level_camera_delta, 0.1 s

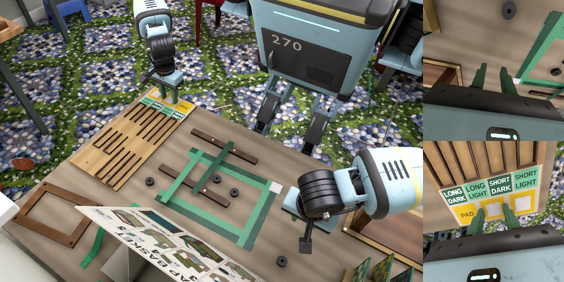R -152 735 799, 0 100 0, -85 0 53, 40. L 223 688 310, 12 97 19, -84 0 54, 30. Base. Camera 758, 0 78 63, 100 0 0

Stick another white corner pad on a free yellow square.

R500496500500500500474 L500500500 B500500500
